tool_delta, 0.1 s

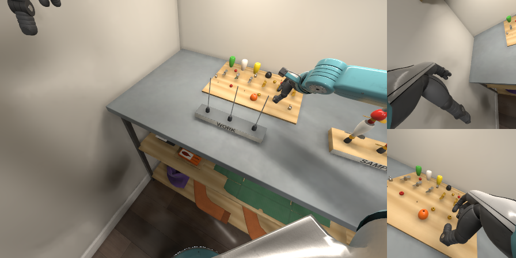R 317 408 505, -29 93 22, 52 -4 85, 22, tips 16 21 106, 17 72 108, 6 44 74. L -223 74 288, -14 99 -1, 27 2 -96, 96, tips 15 12 123, 21 -106 124, 4 -106 125. Base. Head -19 50. Camera 1319, 0 77 64, 100 0 0

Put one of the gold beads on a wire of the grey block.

R494512521499501500501t500500500i500501500m500500500 L500500500 B500500500 E501500
